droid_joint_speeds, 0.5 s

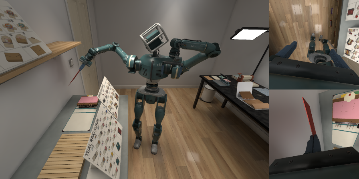R joints 56 134 -57 111 -96 57 -32, 249 -679 1226, 37 -54 -76, -28 71 -64, 0. L joints 152 42 -111 112 139 -97 64, 313 163 1317, 0 0 -100, 0 -100 0, 110. Torso joints 490. Base. Camera 1178 139 1649, -84 -24 -50, -28 96 2

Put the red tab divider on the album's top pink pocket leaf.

[0.53, 0.10, -0.49, -0.14, 0.63, -0.29, 0.21, 1.00, 0.00, 0.00, 0.00, 0.00, 0.00, 0.00, 0.00, 0.00, 0.000, 0.000, 0.000, 0.000]
